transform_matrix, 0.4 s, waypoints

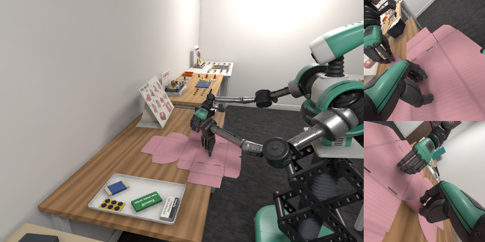R 647 -125 839, 33 25 -91, 2 96 27, 0, tips 12 36 124, 24 49 123, 2 48 124, -12 47 122, -27 49 110. L 543 27 798, 1 0 -100, -6 100 0, 42, tips 15 -17 125, 21 -73 125, 4 -76 125, -12 -77 122, -28 -79 109. Base. Camera 447 1092 1437, 21 -89 -40, -97 -24 1
right matrix: -0.945 0.019 0.326 0.647 0.106 0.962 0.250 -0.125 -0.309 0.271 -0.912 0.839; gripper: 0.000; thumb: 0.012 0.036 0.124; index: 0.024 0.049 0.123; middle: 0.002 0.048 0.124; ring: -0.012 0.047 0.122; little: -0.027 0.049 0.110
left matrix: -0.998 -0.065 0.006 0.543 -0.065 0.998 0.004 0.027 -0.006 0.004 -1.000 0.798; gripper: 0.042; thumb: 0.015 -0.017 0.125; index: 0.021 -0.073 0.125; middle: 0.004 -0.076 0.125; ring: -0.012 -0.077 0.122; little: -0.028 -0.079 0.109
base: 0.000 0.000 0.000

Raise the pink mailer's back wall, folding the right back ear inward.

right matrix: -0.969 0.041 0.245 0.645 0.017 0.995 -0.098 -0.098 -0.247 -0.090 -0.965 0.847; thumb: 0.014 0.066 0.110; index: 0.021 0.042 0.120; middle: 0.005 0.039 0.119; ring: -0.011 0.042 0.120
left matrix: -0.998 -0.067 -0.001 0.542 -0.067 0.997 0.031 0.030 -0.001 0.031 -1.000 0.777; gripper: 0.051; thumb: 0.014 -0.017 0.125; index: 0.020 -0.087 0.126; middle: 0.004 -0.080 0.127
